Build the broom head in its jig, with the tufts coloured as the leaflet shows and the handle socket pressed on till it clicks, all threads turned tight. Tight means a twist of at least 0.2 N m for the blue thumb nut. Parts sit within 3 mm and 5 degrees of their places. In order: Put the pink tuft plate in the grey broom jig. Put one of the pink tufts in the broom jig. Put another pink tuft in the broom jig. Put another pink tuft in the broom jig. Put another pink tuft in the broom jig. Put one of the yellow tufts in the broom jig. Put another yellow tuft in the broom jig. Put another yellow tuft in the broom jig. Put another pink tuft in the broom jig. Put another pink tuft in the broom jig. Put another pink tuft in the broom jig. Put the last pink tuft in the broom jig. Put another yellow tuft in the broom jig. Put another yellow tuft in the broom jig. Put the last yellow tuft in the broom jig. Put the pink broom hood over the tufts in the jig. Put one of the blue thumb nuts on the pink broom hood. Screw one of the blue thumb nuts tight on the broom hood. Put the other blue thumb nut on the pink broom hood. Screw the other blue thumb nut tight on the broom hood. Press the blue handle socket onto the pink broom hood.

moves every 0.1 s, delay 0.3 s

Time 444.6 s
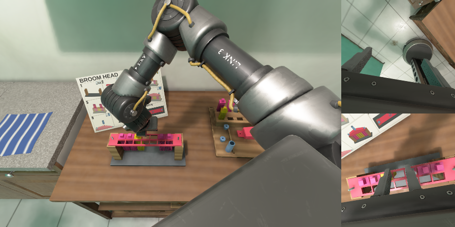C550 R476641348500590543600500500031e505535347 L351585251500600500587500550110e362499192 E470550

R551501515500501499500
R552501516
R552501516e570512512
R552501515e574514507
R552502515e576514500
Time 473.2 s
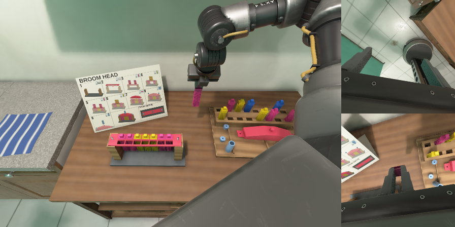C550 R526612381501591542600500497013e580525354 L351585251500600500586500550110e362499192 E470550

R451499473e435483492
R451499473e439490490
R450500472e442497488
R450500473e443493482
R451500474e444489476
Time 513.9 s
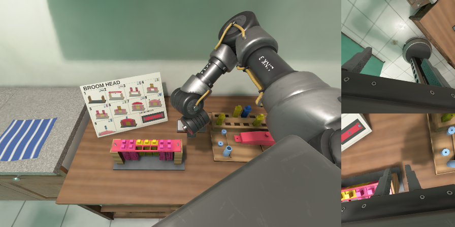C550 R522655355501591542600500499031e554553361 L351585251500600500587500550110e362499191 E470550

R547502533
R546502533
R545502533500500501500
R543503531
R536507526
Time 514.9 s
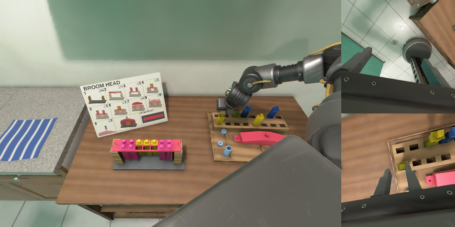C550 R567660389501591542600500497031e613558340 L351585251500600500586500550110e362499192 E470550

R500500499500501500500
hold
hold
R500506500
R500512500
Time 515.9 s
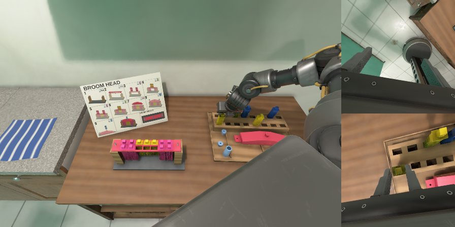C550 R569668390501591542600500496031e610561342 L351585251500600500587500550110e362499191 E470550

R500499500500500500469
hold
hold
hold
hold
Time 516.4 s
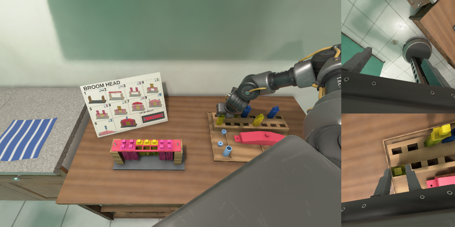C550 R569669390501591542600500497031e610561342 L351585251500600500586500550110e362499191 E470550

hold
R500499500
R500493500
R500484500
R500470500
R500458500
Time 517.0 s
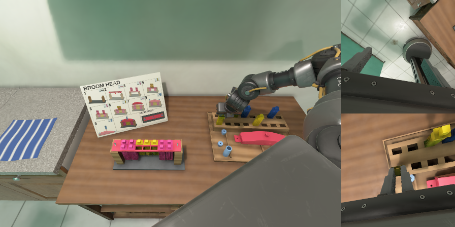C550 R569668390501591542600500497013e610561342 L351585251500600500586500550110e362499191 E470550

R500450500
R499447499
R496447498
R490450495e500483500
R478457490e489482510
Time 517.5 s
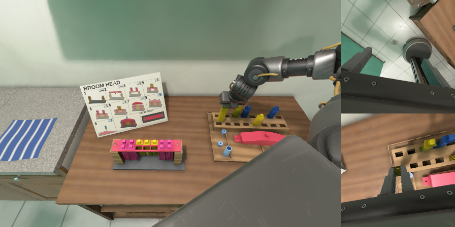C550 R569648390501591542600500497013e616555338 L351585251500600500586500550110e362499191 E470550

R466468484500500499500e478484519
R457480480e467485526
R453491478e457483530
R451497477500499500500e450478530
R451499476e441473529
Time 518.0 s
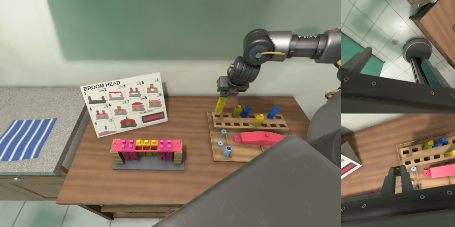C550 R558626384501590543600500497013e614547339 L351585251500600500587500550110e362499192 E470550

R452500476e435475526
R452500476e430476521
R452500476e428480515
R451500476499499500500e428484509
R452500476e426482501
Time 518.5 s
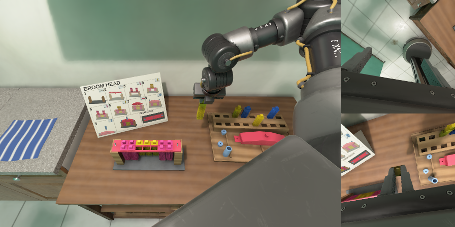C550 R532625372501590543600500498013e586535355 L351585251500600500587500550110e362499191 E470550

R453500476e427484495
R453499476
R453500476e438495488
R452500476500499500500e437489481
R452500476e441489478
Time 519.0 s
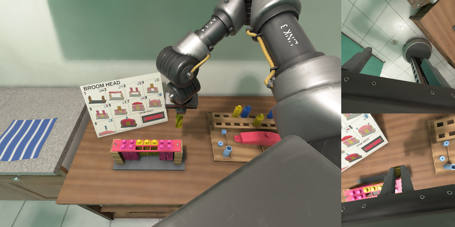C550 R506625359501591543600500498013e546525358 L351585251500600500586500550110e362499191 E470550

R452499476e448495478
R453500477e454501478
R456500478500499500500
R460501480
R470508485500499501500
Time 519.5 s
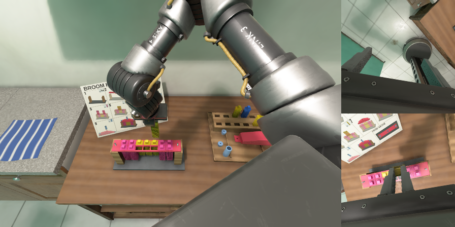C550 R480625346501591543600499499013e514521348 L351585251500600500586500550110e362499192 E470550

R481516491
R491517496
R498513499
hold
R501502500
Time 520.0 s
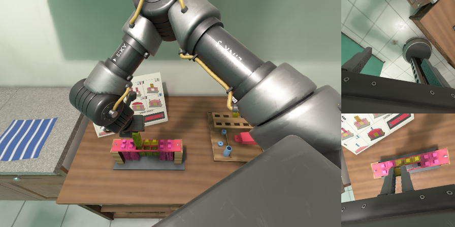C550 R463630338500590543600500500013e496527339 L351585251500600500586500550110e362499192 E470550

hold
hold
R500502500
R501505500
R501509500
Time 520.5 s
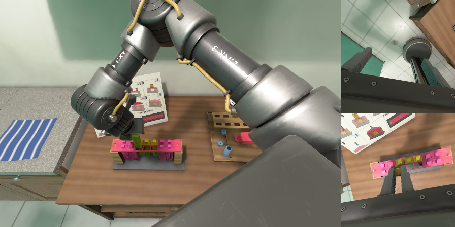C550 R463632338500590543600500500013e495529339 L351585251500600500586500550110e362499192 E470550

R500514500
R500524499
R500535499e492526499
R500542500
R500545501
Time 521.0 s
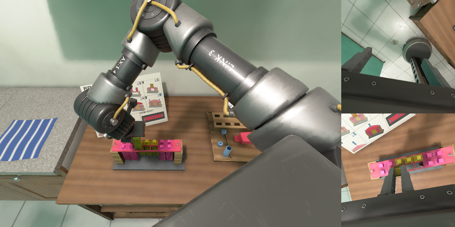C550 R463637338500591542600500500013e495532339 L351585251500600500586500550110e362499191 E470550

R501537501
R501528500e501528502
R500518500e504523503
R500512500500500500511e505517504
R500506500
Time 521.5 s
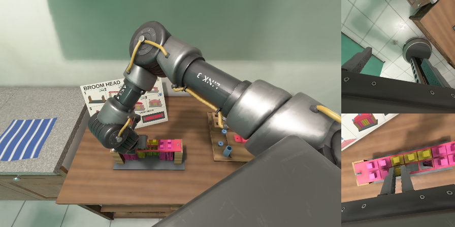C550 R464658338500591542600500500013e491549339 L351585251500600500586500550110e362499191 E470550

hold
hold
hold
hold
R501492501
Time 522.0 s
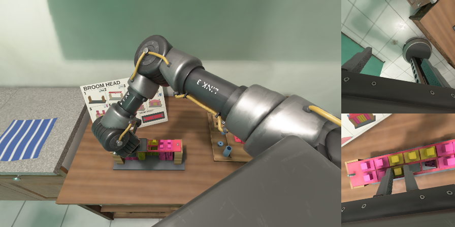C550 R463663338500591542600500500024e493557340 L351585251500600500587500550110e362499191 E470550

R504484502500500500507
R515481507
R527482513
R539489520
R547497524500501500500e539492524
R551501525e544495524
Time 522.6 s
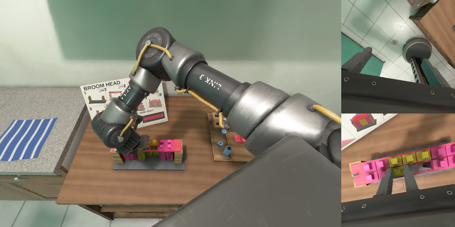C550 R466657339500590543600500500029e495553342 L351585251500600500586500550110e362499192 E470550

R551502525e554502525 Le500500500
R550502525e562508524
R551501525e566506521
R551501524500501500500e571508516
R551501525e579513510
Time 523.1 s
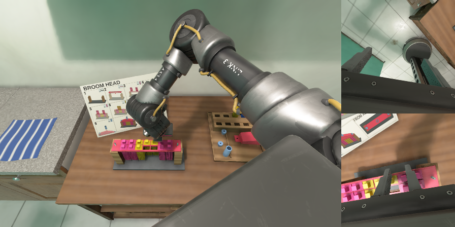C550 R493655352500591543600500500031e525550357 L351585251500600500586500550110e362499191 E470550

R551503525e581514502
R551501525e581512494
R550500525e579510487
R551501524e572505481
R551501525500501500500e565498480
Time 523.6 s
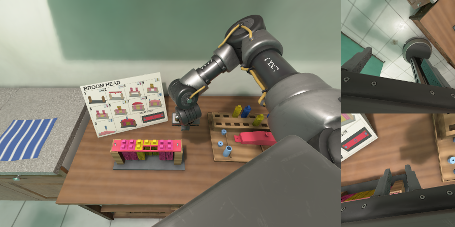C550 R517656365501591542600500499031e557555362 L351585250500600500587500550110e362499191 E470550

R551501525e559497477
R550501525e552498474
R549500525e547499473
R549501524e540499474
R549501524e534502474
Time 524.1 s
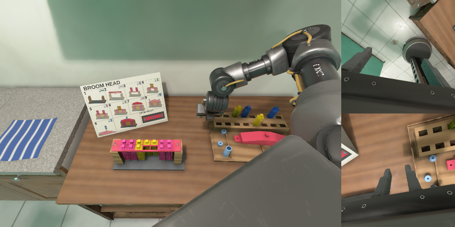C550 R545656378502591542600499498031e594556352 L351585251500600500586500550110e362499191 E470550

R550501525
R551501525501501500500
R549501525
R546502523
R539506519
